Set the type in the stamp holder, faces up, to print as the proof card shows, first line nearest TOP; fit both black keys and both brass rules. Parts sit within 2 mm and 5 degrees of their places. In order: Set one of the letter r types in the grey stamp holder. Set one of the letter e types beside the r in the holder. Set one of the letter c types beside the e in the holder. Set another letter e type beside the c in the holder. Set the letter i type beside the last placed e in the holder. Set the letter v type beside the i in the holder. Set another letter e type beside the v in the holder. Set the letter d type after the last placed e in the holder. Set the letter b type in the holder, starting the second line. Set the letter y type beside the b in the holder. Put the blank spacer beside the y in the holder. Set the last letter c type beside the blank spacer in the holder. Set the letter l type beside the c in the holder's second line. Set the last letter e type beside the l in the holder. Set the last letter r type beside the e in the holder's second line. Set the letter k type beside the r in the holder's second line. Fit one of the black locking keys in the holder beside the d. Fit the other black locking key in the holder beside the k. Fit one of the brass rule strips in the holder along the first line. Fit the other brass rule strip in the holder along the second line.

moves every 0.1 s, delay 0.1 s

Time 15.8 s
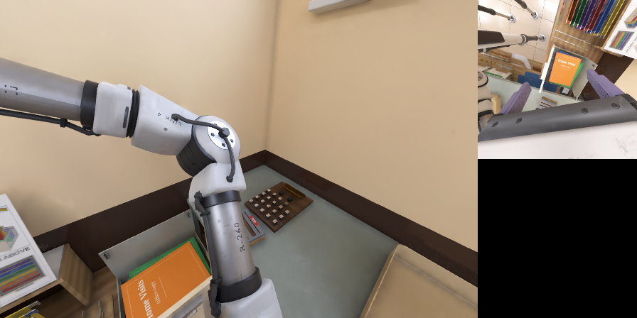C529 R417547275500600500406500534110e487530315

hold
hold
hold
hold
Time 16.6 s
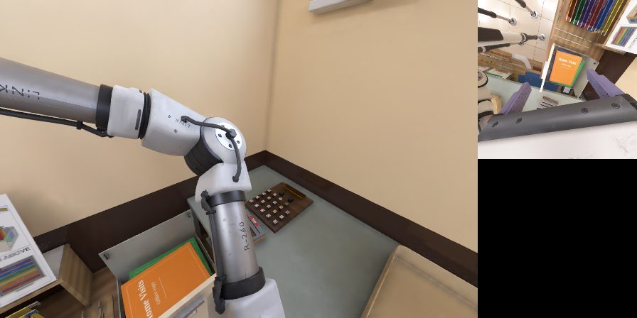C529 R422550279500600500408500539105e495533319

R537524532500516500460
R538525533500518500460
R538525533500520500463
R539524533500522499500
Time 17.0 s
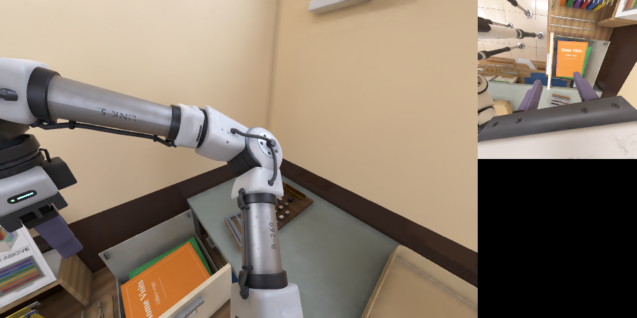C529 R437560292499600500420500560047e517540324

R539524533500524499500
R538525533500525500500
R538525533500525500500
R538524533500526500500e550510483
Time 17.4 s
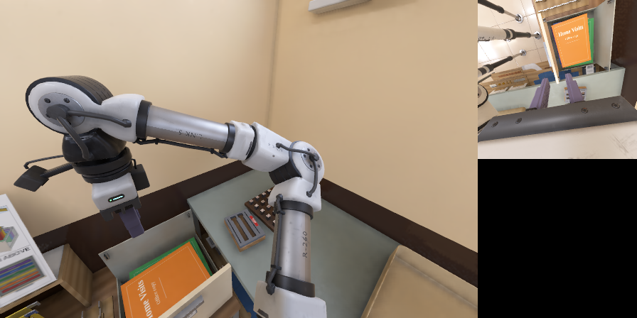C529 R453571307499600500446500584032e539548322

R538524533500526499500e549502476
R539525533500527499500e545504475
R539525533500527500500
R538525533500527500500
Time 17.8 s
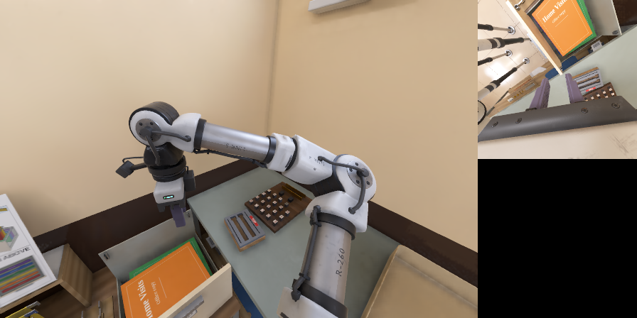C529 R467580319500600500478500598032e554549315

R538524533501527500500
R538524533501527500500
R539524533500526500500
R538525533500525499500
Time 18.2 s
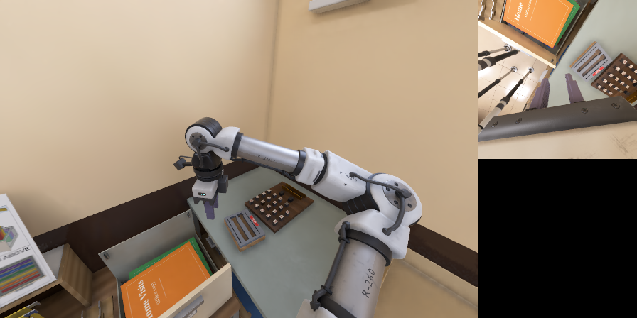C529 R486592335499600500523500597032e570556304

R538525533501524499500
R538525533501523499500
R538525532500522500500
R538525533500521500500
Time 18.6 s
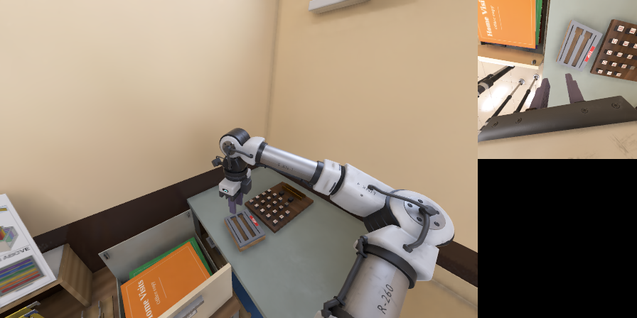C529 R500601348500600500552500586032e575559300

R539524533501519500500
R538524533501516500500
R538525533500513499500
R538525533500510499500
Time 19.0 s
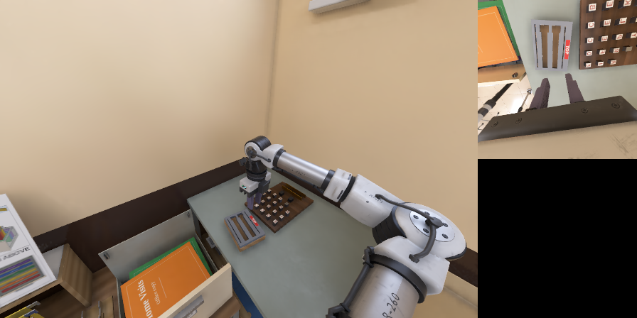C529 R518613364499600499575501566032e579566297

R538525533
R538524533501501500500
R537524533501500500500
R536524532
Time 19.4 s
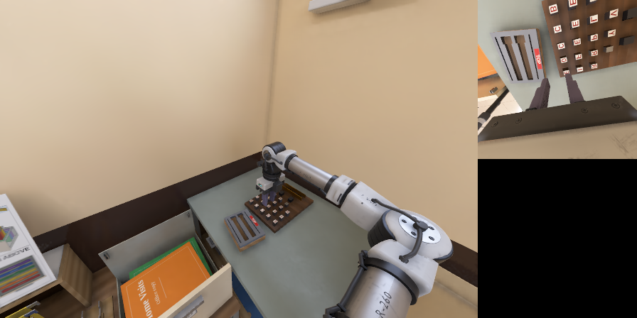C529 R534624378500600499580501560032e578572299

R532522529
R527518525
R520513519
R513508513
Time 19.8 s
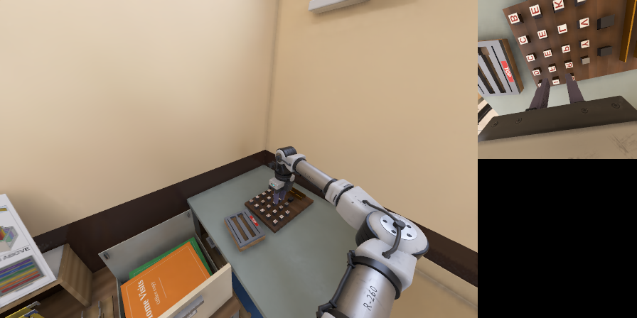C529 R546632388500600499580501560032e576576303

R507504507
hold
hold
hold
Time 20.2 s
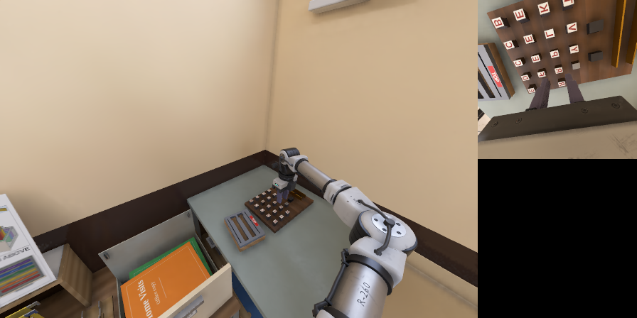C529 R550634392500600500580500561032e575577304

hold
R500505501
R499512502
R499519503
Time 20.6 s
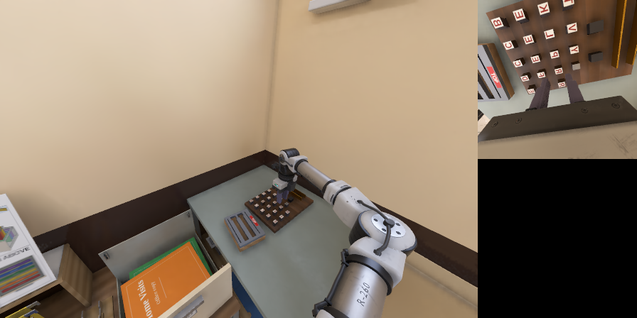C529 R550635392500600500580500561032e575578304

R500523503
R500523502
R500520501
R500515500
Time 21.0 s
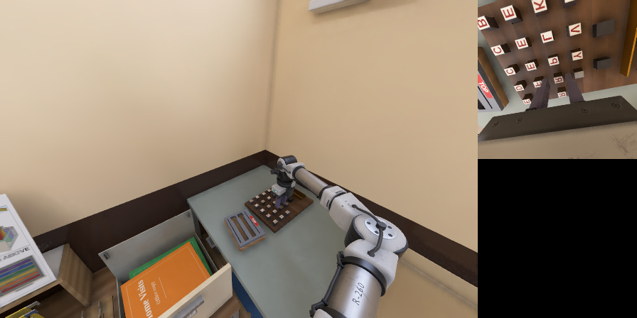C529 R550646393500600500580500561032e574583306

R500510500
R500505500
hold
hold
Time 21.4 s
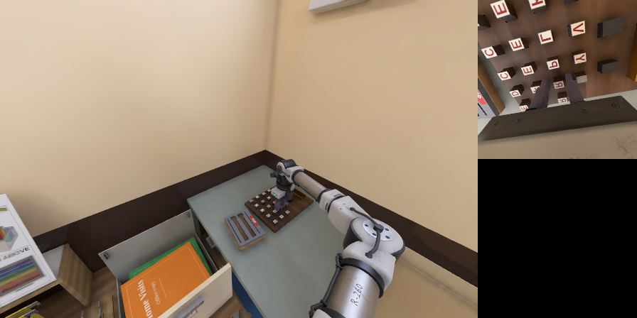C529 R550648393500600500580500561032e574584306

R500500500500499500468
hold
hold
hold
hold
